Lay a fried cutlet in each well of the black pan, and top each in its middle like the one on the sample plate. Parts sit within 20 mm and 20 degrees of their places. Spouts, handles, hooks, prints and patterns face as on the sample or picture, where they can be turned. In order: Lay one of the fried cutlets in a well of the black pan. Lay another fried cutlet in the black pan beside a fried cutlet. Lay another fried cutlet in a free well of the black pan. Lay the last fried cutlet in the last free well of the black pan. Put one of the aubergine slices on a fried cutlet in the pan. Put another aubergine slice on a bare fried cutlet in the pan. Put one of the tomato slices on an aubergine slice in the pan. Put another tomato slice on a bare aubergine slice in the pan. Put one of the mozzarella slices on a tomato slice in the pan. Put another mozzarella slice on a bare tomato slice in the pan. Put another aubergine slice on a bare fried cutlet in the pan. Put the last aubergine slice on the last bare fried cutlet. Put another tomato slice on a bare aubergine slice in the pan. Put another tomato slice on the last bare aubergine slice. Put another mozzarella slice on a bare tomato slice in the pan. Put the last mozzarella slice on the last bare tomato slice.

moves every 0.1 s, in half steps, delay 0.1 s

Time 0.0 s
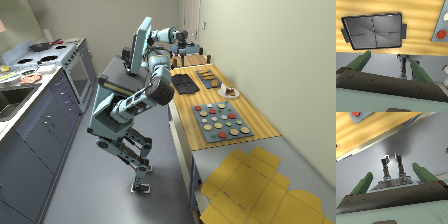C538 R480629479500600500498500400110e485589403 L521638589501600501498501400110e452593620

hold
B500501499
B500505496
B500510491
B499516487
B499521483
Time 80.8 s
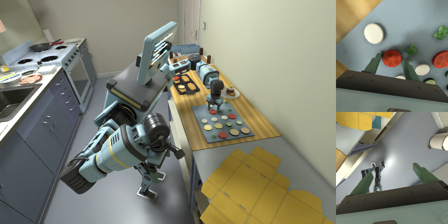C538 R485642347500600500465500406110e418622330 L573700501500600500579500439059e544630570

hold
hold
L500500500500500500492
L500498500
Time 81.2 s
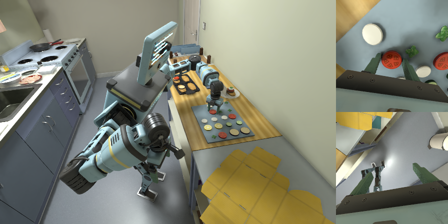C538 R485642347500600500465500406110e418622330 L573700501500600500579500439057e544630570

hold
hold
L500498500
hold
hold
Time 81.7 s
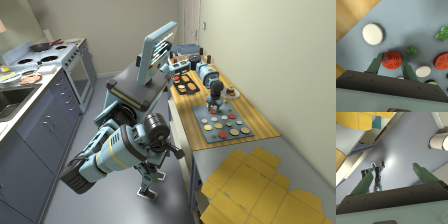C538 R485642347500600500465500406110e418622330 L573700501500600500579500439052e544629570

hold
L499480502
L497460510
L490456540
L482464572
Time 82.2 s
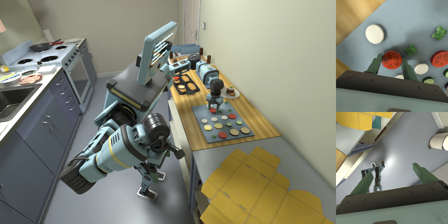C538 R485642347500600500465500406110e418622330 L573694503500600500579499439052e541627574

L475478593e444514575
L471488598
L466496598
L464498597
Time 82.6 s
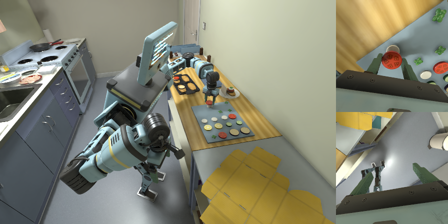C538 R485642347500600500465500406110e418622330 L567690523500600499580499439052e526631592

L461500595
L457500593
L456500592
L451500592503500499500
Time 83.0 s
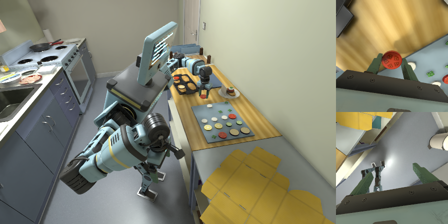C538 R485642347500600500465500406110e418622330 L558690544500600499580499439052e506639605

L449500588
L445500586e401542524
L442500584e398536518
L440500583e398536509
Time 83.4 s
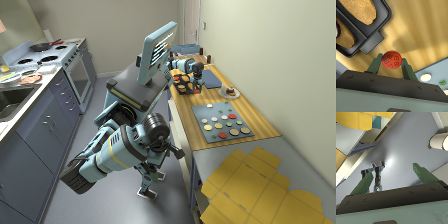C538 R485642347500600500465500406110e418622330 L546690563501600500579499439052e484649611

L436500582e397532502
L435500579e394508498
L433502575e396502492
L433504571
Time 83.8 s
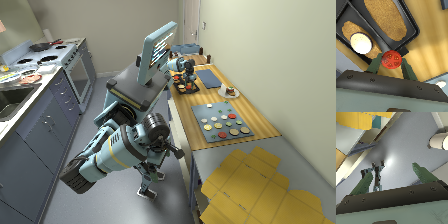C538 R485642347500600500465500406110e418623330 L532690581500600500580500439052e460653611

L441510559
L453518545
L473522526
L488522510
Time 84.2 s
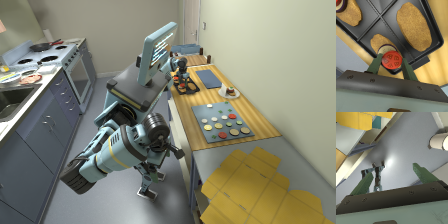C538 R485642347500600500465500406110e418623330 L520693593500600500580500439052e446656607

L499514502
hold
hold
L500500500
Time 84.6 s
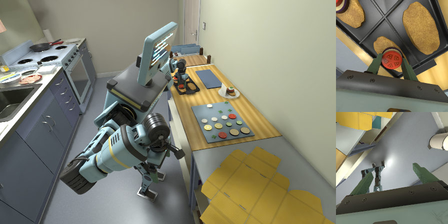C538 R485642347500600500465500406110e418623330 L519696593500600500579500439052e445656606

L500500500500500500510
hold
L500498500
L500496500
L501492498
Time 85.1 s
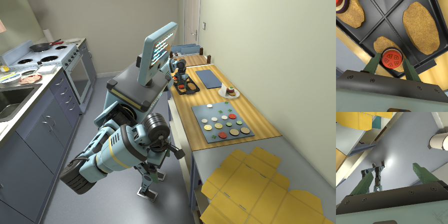C538 R485642347500600500465500406110e418623330 L519695593500600500579500439062e445656606

L505482496
L513472489
L535472464
L560478439
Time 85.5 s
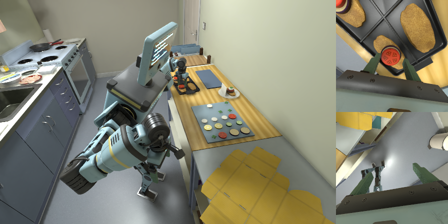C538 R485642347500600500465500406110e418623330 L522691591500600500580500440062e451655609

L571488427
L571496422
L568500419e610466506
L566500418e609462499
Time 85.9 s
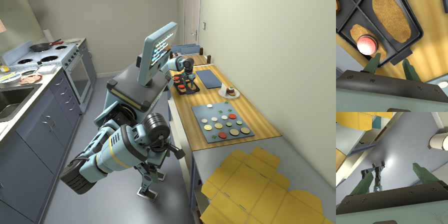C538 R485642347500600500465500406110e418622330 L537688575500600501580500439062e475649612

L566500415
L562500413
L560500412
L559500411
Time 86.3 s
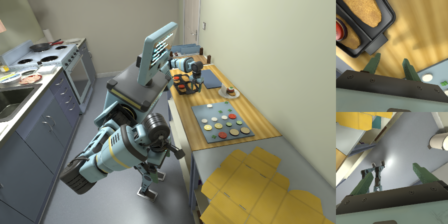C538 R485642347500600500465500406110e418623330 L551688556500600501580500439062e499641608

L553500408
L552502407
L549504408
L544508408
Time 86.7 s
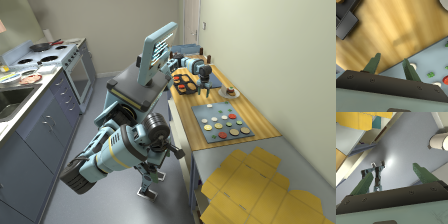C538 R485642347500600500465500406110e418623330 L563689536500600501580500439062e521634596

L536518419
L527524437e551498455
L514526465497500501500e528504472
L506526485
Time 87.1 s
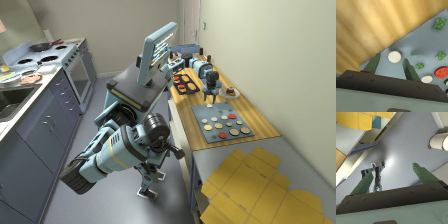C538 R485642347500600500465500406110e418623330 L570693520500600501579500439062e532632586

L502516496
hold
hold
L499514497500500500487
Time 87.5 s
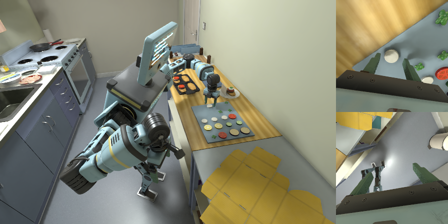C538 R485642347500600500465500406110e418622330 L571696519500600500580500439062e533632585

L499528497
L499526497e505496496
L500514500e505490496
L500504500
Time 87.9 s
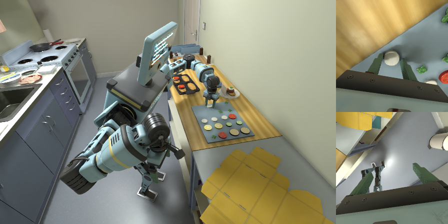C538 R485642347500600500465500406110e418622330 L570700518500600500580500439049e534631584

hold
hold
hold
L500500500500500500492
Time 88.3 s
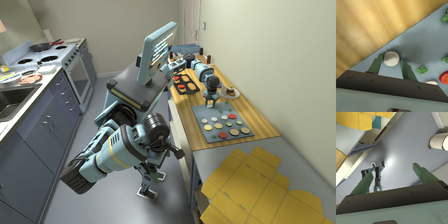C538 R485642347500600500465500406110e418622330 L570700518500600500580500439049e534631584

L500498500
hold
L500498500
hold
hold
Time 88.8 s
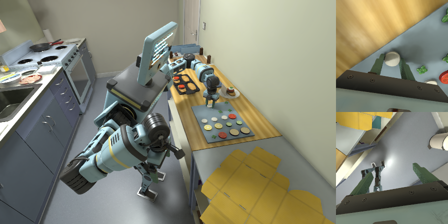C538 R485642347500600500465500406110e418622330 L570700518500600500580500439042e534631585

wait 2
L500480500
L496458507
L483448532
L469450558
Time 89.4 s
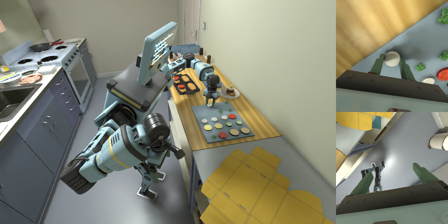C538 R485642347500600500465500406110e418622330 L570694520500600500579500439042e530629588

L458466579
L452482590502502501500
L451494592
L451498592
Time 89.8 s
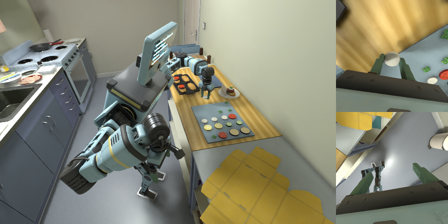C538 R485642347500600500465500406110e418622330 L560688537500600500579500439042e513635602

L450500594
L451500592
L451500592e398544530
L451500592
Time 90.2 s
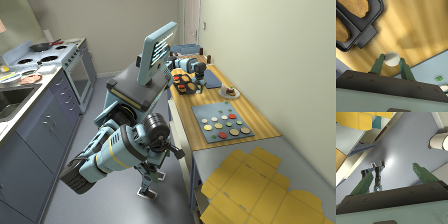C538 R485642347500600500465500406110e418623330 L549688557500600500579500439042e491647610

L452500595503500499500
L453500593e405530504
L451500592e403500503
L451500592e410484500
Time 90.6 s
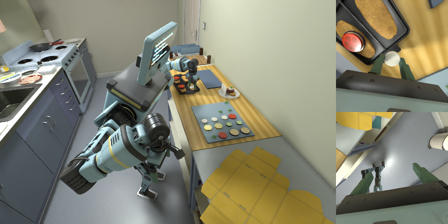C538 R485642347500600500465500406110e418622330 L539688578501600500579500439042e469652611

L451498592e418496493
L453498593e422508488
L453500593
L451502592
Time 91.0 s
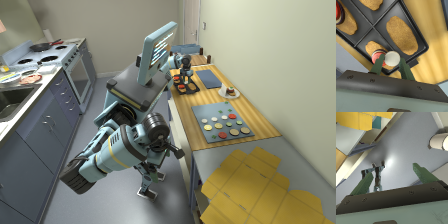C538 R485642347500600500465500406110e418623330 L528688598500600500579500439042e452652609

L451498592
L452500590
L454502591
L455506589
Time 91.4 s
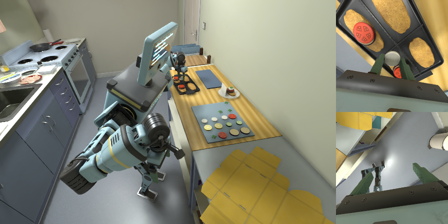C538 R485642347500600500465500406110e418623330 L517688619500600500579500439042e443653606

L460510576
L468516560
L481520535
L492524514
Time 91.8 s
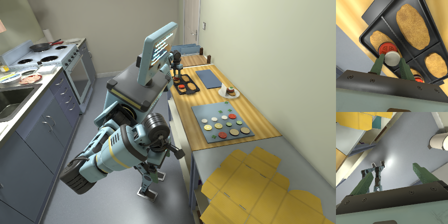C538 R485642347500600500465500406110e418623330 L509690634500600500579500439042e439654605

L499516502
hold
hold
hold
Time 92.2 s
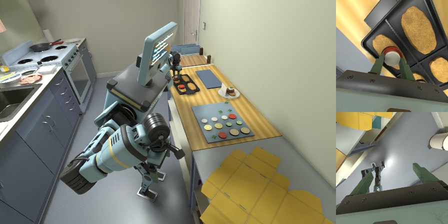C538 R485642347500600500465500406110e418623330 L508693635500600501579501439042e439654605

L502498501500500500515
hold
L500496500
L501492498
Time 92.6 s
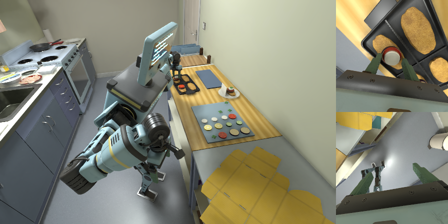C538 R485642347500600500465500406110e418623330 L508693635500600501579501439057e439654605

L503480495
L508470489
L528472460
L547480432e526492511
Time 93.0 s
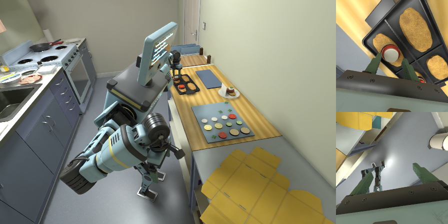C538 R485642347500600500465500406110e418623330 L510688632500600501579501439057e441653606

L558488417e534494513
L558494413e540496514
L555498409
L552500410
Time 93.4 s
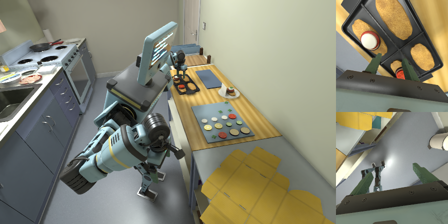C538 R485642347500600500465500406110e418623330 L522686614500600501579501439057e450652609

L551502409
L548502405
L546500405
L544500404
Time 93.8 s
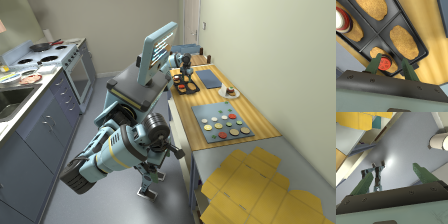C538 R485642347500600500465500406110e418622330 L533686594500600501579501439057e463650611

L540500403
L538500403
L536500402
L533500400
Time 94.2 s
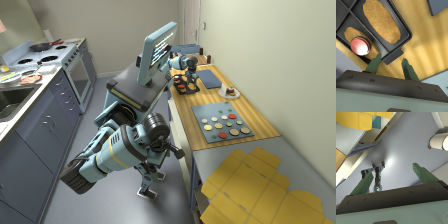C538 R485642347500600500465500406110e418622330 L542686572500600501579501439057e481647612

L530500401
L527500399
L525500398
L522500399
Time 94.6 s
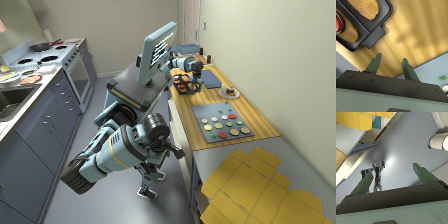C538 R485642347500600500465500406110e418622330 L549686550500600501579500439057e502640607

L519500397497500501500
L515500395
L514500397e592474438
L510500396e587482431
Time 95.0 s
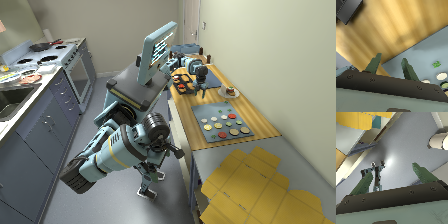C538 R485642347500600500465500406110e418622330 L553686527500600501579500439057e523633595

L506502395e580480422
L506500395e575482418
L504500395
L499502395
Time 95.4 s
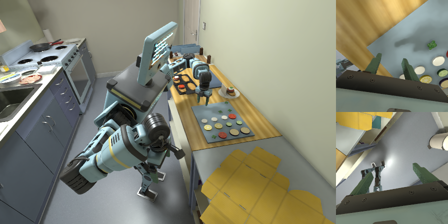C538 R485642347500600500465500406110e418622330 L554686503500600500579500439057e540629576

L496510396e551474405
L496516401e543476403
L495526420e532494419
L495536441
